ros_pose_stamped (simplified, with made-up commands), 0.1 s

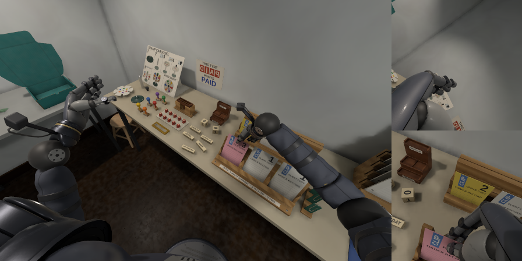R 586 -53 159, -7 40 -91, 89 -39 -24, 0, tips 15 39 125, 25 51 126, 6 51 126, -10 41 59, -22 41 54. L 430 404 438, 83 -53 16, -51 -85 -13, 96, tips 15 12 123, 21 -106 124, 4 -106 125, -13 -107 122, -28 -104 102. Camera 126 22 682, 65 19 -74, 28 -96 0
right_pose: {position: {x: 0.5855, y: -0.0528, z: 0.1593}, orientation: {x: -0.831, y: -0.516, z: -0.076, w: 0.193}}
right_gripper: {position: 0.0000}
right_thumb: {thumb_x: 0.0153, thumb_y: 0.0388, thumb_z: 0.1250}
right_index: {index_x: 0.0246, index_y: 0.0510, index_z: 0.1259}
right_middle: {middle_x: 0.0062, middle_y: 0.0510, middle_z: 0.1259}
right_ring: {ring_x: -0.0103, ring_y: 0.0413, ring_z: 0.0589}
right_little: {little_x: -0.0219, little_y: 0.0407, little_z: 0.0538}
left_pose: {position: {x: 0.4305, y: 0.4045, z: 0.4383}, orientation: {x: 0.608, y: -0.220, z: 0.745, w: 0.162}}
left_gripper: {position: 0.0960}
left_thumb: {thumb_x: 0.0150, thumb_y: 0.0120, thumb_z: 0.1231}
left_index: {index_x: 0.0211, index_y: -0.1056, index_z: 0.1242}
left_middle: {middle_x: 0.0040, middle_y: -0.1062, middle_z: 0.1253}
left_ring: {ring_x: -0.0126, ring_y: -0.1069, ring_z: 0.1215}
left_little: {little_x: -0.0281, little_y: -0.1044, little_z: 0.1022}

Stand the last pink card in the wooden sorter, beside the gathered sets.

right_pose: {position: {x: 0.5844, y: -0.0521, z: 0.1571}, orientation: {x: -0.831, y: -0.516, z: -0.076, w: 0.193}}
right_thumb: {thumb_x: 0.0161, thumb_y: 0.0471, thumb_z: 0.1226}
right_index: {index_x: 0.0234, index_y: 0.0473, index_z: 0.1245}
right_middle: {middle_x: 0.0055, middle_y: 0.0463, middle_z: 0.1236}
right_ring: {ring_x: -0.0105, ring_y: 0.0416, ring_z: 0.0586}
right_little: {little_x: -0.0215, little_y: 0.0406, little_z: 0.0538}
left_pose: {position: {x: 0.4305, y: 0.4045, z: 0.4381}, orientation: {x: 0.608, y: -0.220, z: 0.745, w: 0.162}}
